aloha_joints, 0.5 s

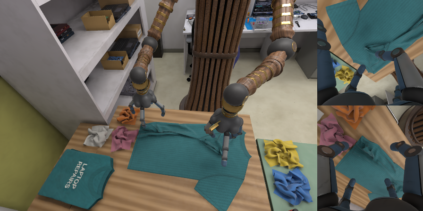R joints 49 36 -61 87 32 -104 -80, 699 -351 963, 0 0 -100, -8 100 0, 162, tips 0 -92 179, 89 0 179, 0 89 179, -89 0 179. L joints 11 48 -52 65 36 -97 129, 792 61 989, 0 0 -100, 8 -100 1, 50, tips 0 34 179, 146 0 158, 0 -35 179, -146 0 157. Torso joints 553. Base. Camera 1244 -49 1699, -62 -26 -74, -26 96 -11
[0.199, 0.841, -0.902, 1.137, 0.631, -1.699, 2.255, 0.25, 0.000, 0.034, 0.179, 0.146, 0.000, 0.158, 0.000, -0.035, 0.179, -0.146, 0.000, 0.157, 0.860, 0.634, -1.056, 1.515, 0.559, -1.814, -1.396, 0.83, 0.000, -0.092, 0.179, 0.089, 0.000, 0.179, 0.000, 0.089, 0.179, -0.089, 0.000, 0.179, 0.553, 0.000, 0.000, 0.000]

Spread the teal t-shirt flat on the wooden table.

[0.198, 0.840, -0.903, 1.135, 0.630, -1.696, 2.254, 0.25, 0.000, 0.035, 0.179, 0.145, 0.000, 0.157, 0.000, -0.035, 0.179, -0.146, 0.000, 0.157, 0.877, 0.619, -1.085, 1.418, 0.542, -1.708, -1.441, 0.66, 0.000, -0.078, 0.179, 0.067, 0.000, 0.179, 0.000, 0.068, 0.179, -0.068, 0.000, 0.179, 0.554, 0.000, 0.000, 0.000]
